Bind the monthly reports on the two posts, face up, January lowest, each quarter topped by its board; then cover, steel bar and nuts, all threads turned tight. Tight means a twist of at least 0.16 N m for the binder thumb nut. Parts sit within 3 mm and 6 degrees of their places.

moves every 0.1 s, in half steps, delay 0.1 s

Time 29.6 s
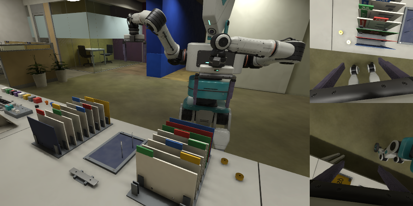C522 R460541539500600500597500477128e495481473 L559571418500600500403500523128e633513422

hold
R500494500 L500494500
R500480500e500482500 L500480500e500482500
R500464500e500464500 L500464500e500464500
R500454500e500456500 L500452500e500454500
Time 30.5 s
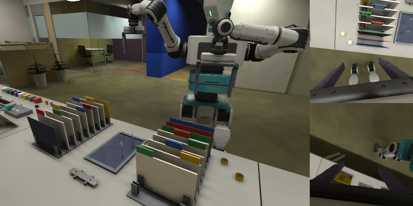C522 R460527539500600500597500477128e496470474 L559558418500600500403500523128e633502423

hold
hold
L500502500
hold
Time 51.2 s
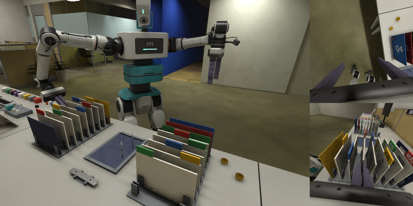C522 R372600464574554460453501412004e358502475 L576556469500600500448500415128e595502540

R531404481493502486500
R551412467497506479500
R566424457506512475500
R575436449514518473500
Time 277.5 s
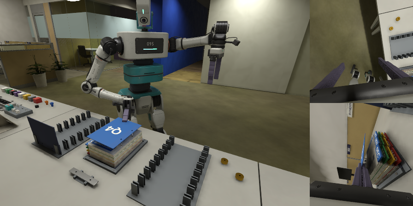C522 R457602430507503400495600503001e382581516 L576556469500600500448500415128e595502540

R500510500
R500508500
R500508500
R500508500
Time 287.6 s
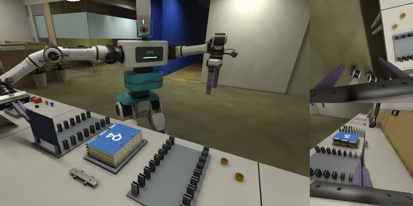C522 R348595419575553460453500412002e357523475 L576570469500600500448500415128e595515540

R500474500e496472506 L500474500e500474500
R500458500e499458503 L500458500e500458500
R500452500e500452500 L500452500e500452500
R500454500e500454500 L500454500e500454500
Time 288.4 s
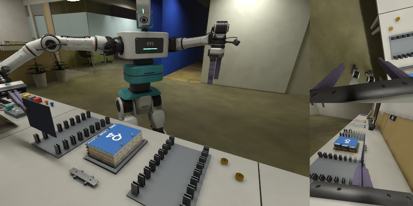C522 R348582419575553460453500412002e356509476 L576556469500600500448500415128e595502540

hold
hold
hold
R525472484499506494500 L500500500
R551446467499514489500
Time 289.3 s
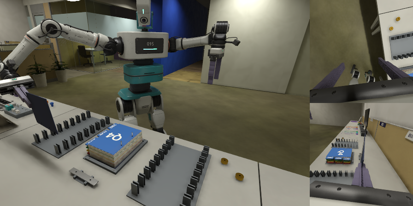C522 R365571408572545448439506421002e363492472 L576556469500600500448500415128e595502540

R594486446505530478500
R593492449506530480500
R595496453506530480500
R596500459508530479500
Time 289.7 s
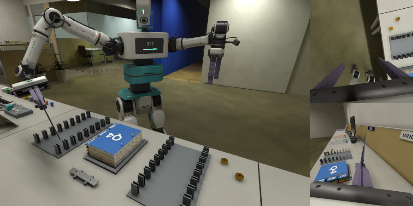C522 R385568397564537433424519438002e368480472 L576556469500600500448500415128e595502540

R598504464509528476500
R599508471510526475500
R601512479511524472500e486524498
R603510484509522472500
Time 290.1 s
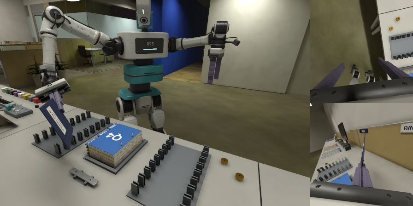C522 R407569390554532422417537457002e368479474 L576556469500600500448500415128e595502540

R604512495508518470500
R604510504509516467500
R600508514509516467500e473584495
R595506528508514465500e475600499
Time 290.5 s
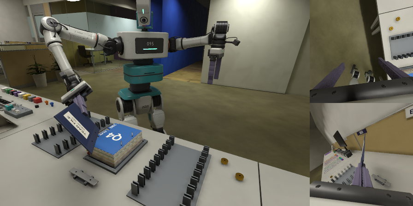C522 R430572389549526417424558473002e362491473 L576556469500600500448500415128e595502540

R585502544505512464500
R571496557505512464500
R560494566503512465500
R553494574503514465500
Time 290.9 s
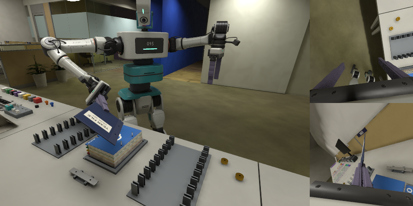C522 R447572400546518413439578484002e357515475 L576556469500600500448500415128e595502540

R543498581503516465500
R533502584502516466500
R523512582502518468500
R513524578501520471500
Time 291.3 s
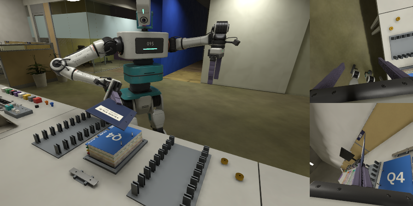C522 R456572418538509408459591492002e357543486 L576556469500600500448500415128e595502540

R503540567502524472500
R498554556502526472500
R501570535501526473500
R506582513500526476500
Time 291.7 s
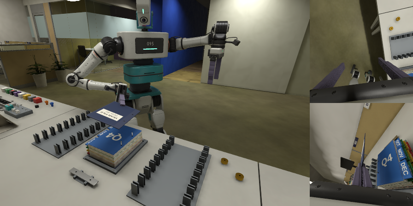C522 R456582431521504402479598500002e366566503 L576556469500600500448500415128e595502540

R509586491500520478500
R507580483502514481500
R503548488504508489500
R500516496503502496500
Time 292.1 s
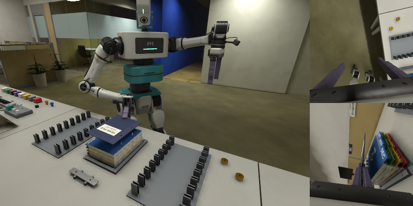C522 R458599430507502400495600502002e381579512 L576556469500600500448500415128e595502540

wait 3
R500500500
hold
R499500503
hold
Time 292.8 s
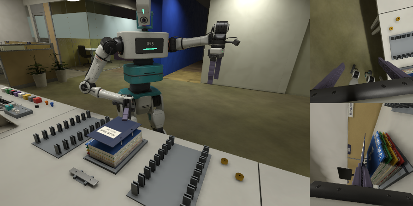C522 R458600430507503400495600503002e381580512 L576556469500600500448500415128e595502540

hold
hold
R502508499e503502492
R502516499
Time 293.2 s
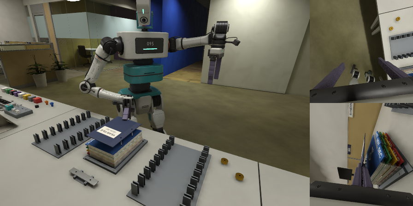C522 R458600430507503400495600503002e381580512 L576556469500600500448500415128e595502540

R500516500
R498512501
R500510500
R500510500
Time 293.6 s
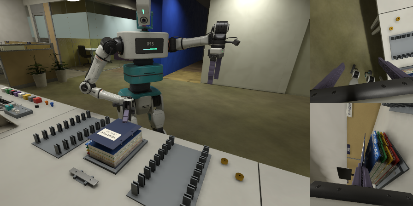C522 R458603430507503400495600502002e382580512 L576556469500600500448500415128e595502540

R500508500
R500508500
hold
hold
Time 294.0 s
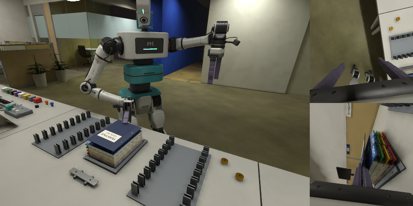C522 R458605430507503400495600502002e383581512 L576556469500600500448500415128e595502540

hold
R500500500504500498500
R500498500506500495500
R500498500506500495500
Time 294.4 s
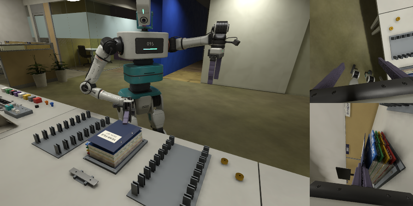C522 R458605430507505400496600505002e382581512 L576556469500600500448500415128e595502540

R500500500506500495510
R500500500505500496500
hold
hold
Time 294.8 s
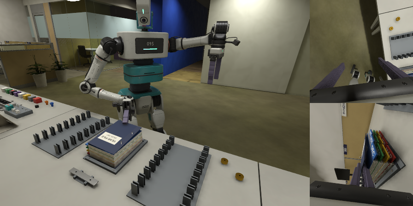C522 R458605430508509401500600509012e382580512 L576556469500600500448500415128e595502540

R500500504500498500500
R496498524500486500500
R492496548499472498500
R490494558500464496500
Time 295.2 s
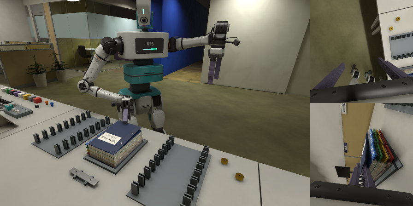C522 R457605433515509401499600509012e379578512 L576556469500600500448500415128e595502540

R489494556502462495500
R483498548506464495500
R476500538514468493500
R473502531523474491500
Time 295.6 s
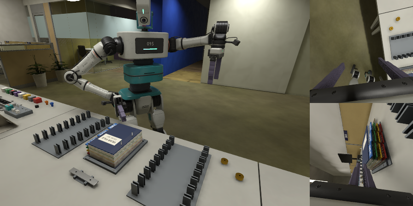C522 R454604445541512410501599513012e362562507 L576556469500600500448500415128e595502540

R469504524527478492500
R466506516531484492500
R464508508533490491500
R463510497536496492500
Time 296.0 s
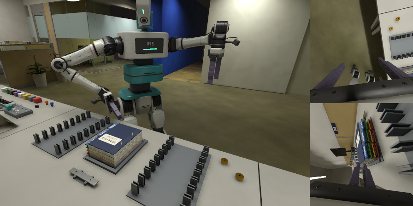C522 R447605450556527421504594535012e353541494 L576556469500600500448500415128e595502540

R461510488537500494500
R461508479536502496500
R460510472537506498500
R460510462538512500500
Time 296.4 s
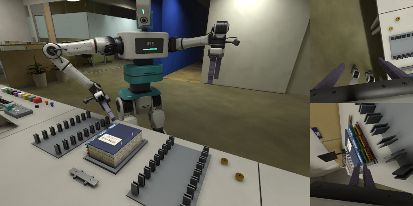C522 R438607447557545432507580559012e355520479 L576556469500600500448500415128e595502540

R459508455536514501500
R456502454534516502500
R453498456532518502500
R452492459531522505500
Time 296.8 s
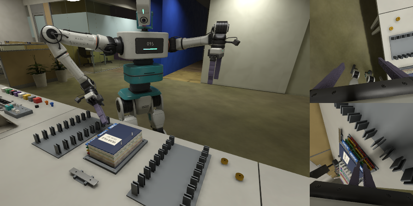C522 R429608437550563440514562577012e364500468 L576556469500600500448500415128e595502540

R450488464530522508500
R447486472529524506500
R441486477528524507528
R433486485527526509500
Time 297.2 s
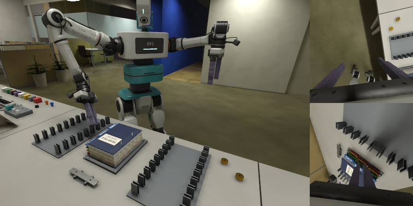C522 R418606430537577449526544586012e372483467 L576556469500600500448500415128e595502540

R427488491527526509500
R424490499526526508500e507462528
R418492506526526508500
R417494513527526509500
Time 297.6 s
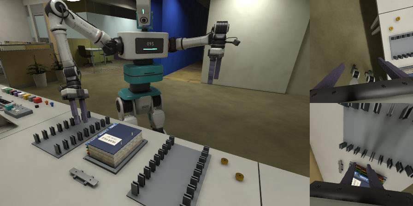C522 R401603429523589460541529587040e375472472 L576556469500600500448500415128e595502540

R416494515525526510500
R415492521525526510500
R415490525526528508500
R416486529526528508500
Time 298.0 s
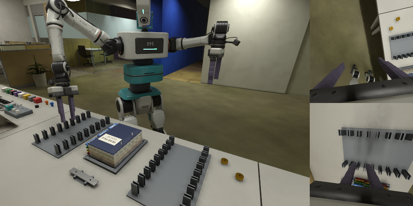C522 R383601432510596474556516581040e372469480 L576556469500600500448500415128e595502540

R420484532526526508500
R427480533525524506500
R433480532522524505500
R445480528518520505500
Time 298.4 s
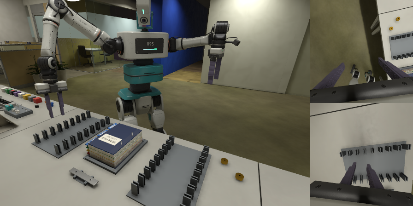C522 R366598439503600491571504570040e369467485 L576556469500600500448500415128e595502540

R458482524513514505500
R477490513508508503500e498498505
hold
hold
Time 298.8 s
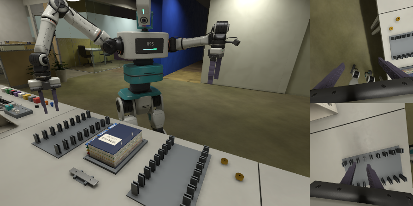C522 R359594443500600500577500563040e369466486 L576556469500600500448500415128e595502540

hold
B500500501
R500500500 B499500505
B498500514
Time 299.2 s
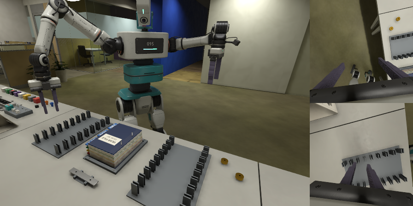C522 R359595443500600500577500564040e369466486 L576556469500600500448500415128e595502540

B497500524
L501500502 B496500533
R502500499 B494500542
R502500499 L501500502 B493500550
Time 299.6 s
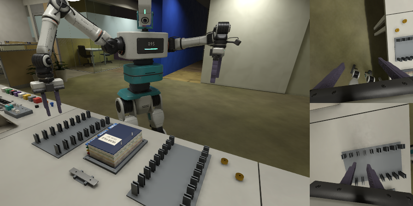C522 R368595436500600500572500570040e374466481 L582556479500600500455500411128e595502550

B492499558
R502500499 L501500502 B491499564
B490499570
L501500502 B489500574
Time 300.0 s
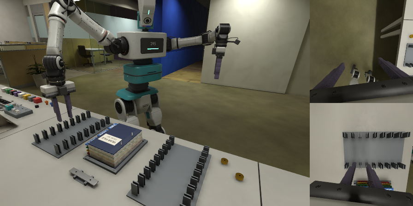C522 R390595422500600500558500582040e386466468 L592556505500600500472500404128e593502575

B489500577
B489499579
R502500499 B489499580
B489499580
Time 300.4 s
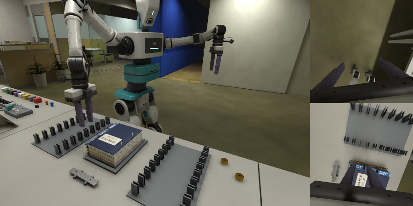C522 R421595411500600500537500593040e407467456 L599557540500600500495500400128e583502607

B489499579
B489499576
B490499571
B491499566
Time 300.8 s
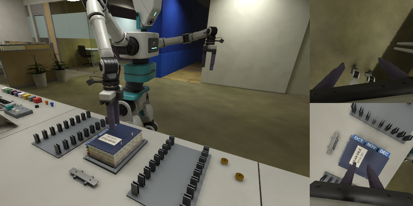C522 R454595408500600500514500599040e430467447 L596556574500600500519500402128e565502637

B492500560
R497500499 B493500553
B494500545
L501500497 B495500537
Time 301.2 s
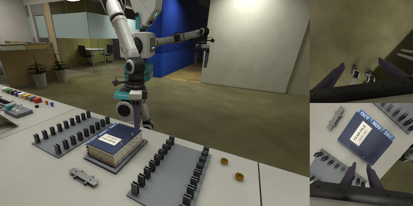C522 R478595411500600500496500600040e449467445 L590557600500600500536500407128e546502656

B496500527
R500500500 B497500518
R497500499 L499500498
B504500497
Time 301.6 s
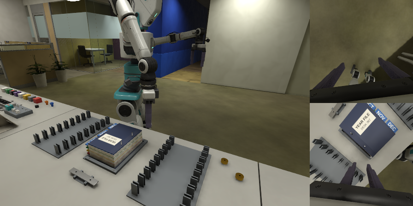C522 R488595413500600500489500599040e458466446 L586557609500600500543500410128e536502664

L501500497 B513500487
B525499477
R502502499 L504502498 B535499467
L503502496 B544498457
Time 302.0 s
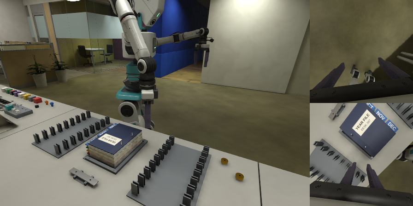C522 R488594411500600500494500600040e459466445 L594556602500600500538500408128e545502661

B552498450
R497500499 B558497444
B563497440
L502500499 B565496437
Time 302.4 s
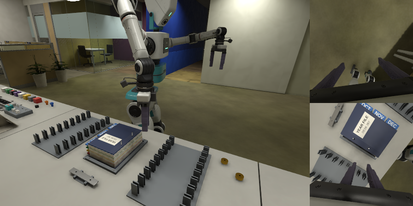C522 R485594404500600500510500600040e462466443 L621556576500600500523500403128e579502643

B566496436
B565496436
B562496439
B557497444
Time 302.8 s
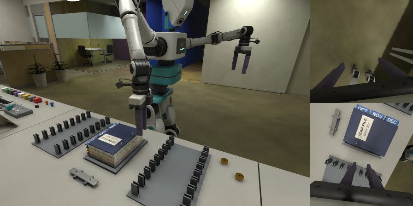C522 R481595396500600500529500596040e466466439 L648557538500600500504500400128e620502612

B551498451
R500500500 B543498458
B534498467
B524499477
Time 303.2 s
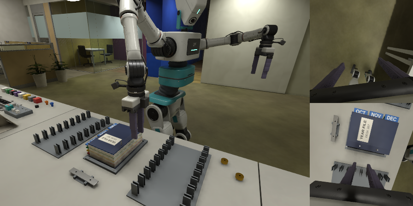C522 R478595391500600500541500591040e468466435 L662557510500600501491501400128e647502582

L497498504 B513500487
R501498502
L500498504
hold
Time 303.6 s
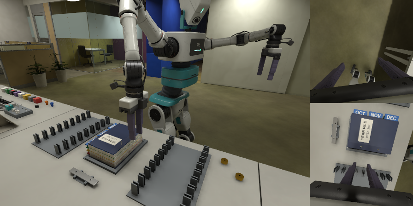C522 R477595389500600500545500589040e469466433 L666556500500600501486501401128e655502573

hold
hold
R464504475502500499500
R427508453501502497500
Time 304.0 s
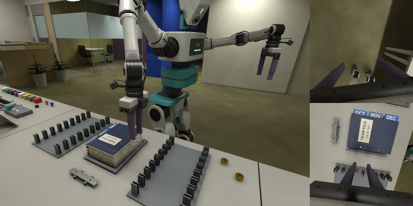C522 R476595389500600500545500589040e469466433 L666556500500600500486500401128e654502573

R412514445502502495500
R410518445
R410522450
R409528453499502498500
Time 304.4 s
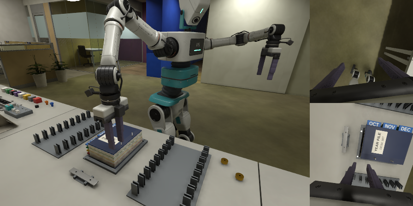C522 R457598377503600501546497589040e460477431 L666556500500600500486500401128e654502573

R410540459
R415550465497500504500
R426556475
R436558482498502505500
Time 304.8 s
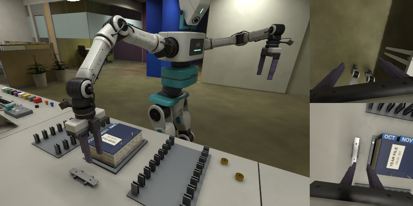C522 R438607369503600501546498589040e456494426 L666556500500600500486500401128e654502573

R447556487498502505500
R461546492498500505500
R479526497
hold
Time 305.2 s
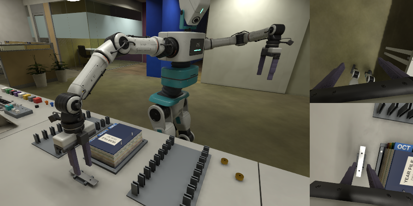C522 R429618366501600501547499589040e457509422 L666556500500600500486500401128e654502573

hold
hold
hold
R499522498
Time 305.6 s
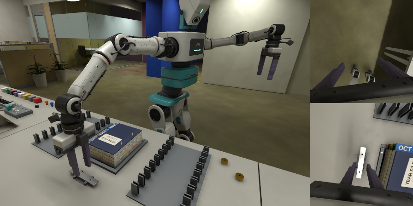C522 R428618366500600500547500588040e457510422 L666556500500600500486500401128e654502573

R496540497498500501500
R499540498
R497524499
R500512500
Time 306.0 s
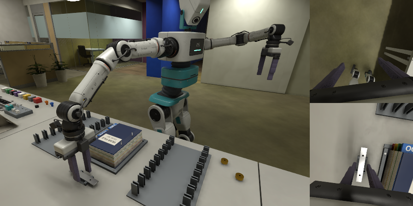C522 R428625366500600499547500588040e458515421 L666556500500600500486500401128e654502573

hold
hold
R501500502501500502460
hold
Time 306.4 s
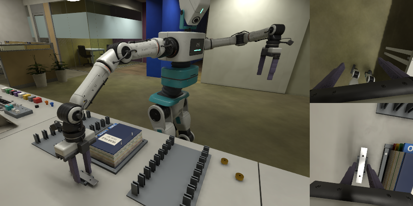C522 R428626366500600499547501588040e459517420 L666556500500600500486500401128e654502573

R500500500
hold
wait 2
R500494500
R500466500
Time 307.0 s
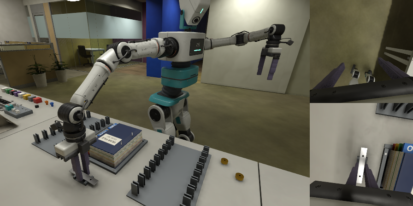C522 R428626366499600500547501588021e459516420 L666556500500600500486500401128e654502573

R500436500
R506430504500492500500
R514440507502482499500
R518454509502474499500
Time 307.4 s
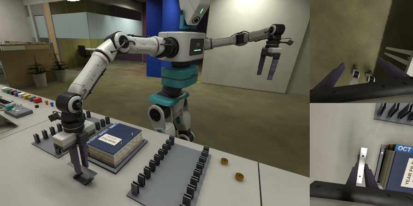C522 R428616366499600499545501589021e457506423 L666556500500600500486500401128e654502573

R521462512502468499500e489460519
R526468517503466501500e488462521
R528472518503464501500e493464517
R529478519502462499500
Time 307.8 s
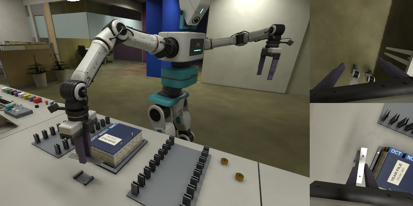C522 R433607369498600501523500597021e455496427 L666556500500600500486500401128e654502573

R531480523502462499500
R532482525502462499500
R533484527502464499500
R535486528502464499500
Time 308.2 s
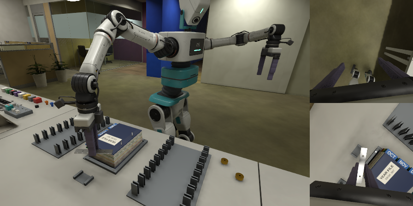C522 R439602374498600501494498600021e454488431 L666556500500600500486500401128e654502573

R535486532502462499500
R536488534501462497500
R537488536501462497500
R536490538502462499500
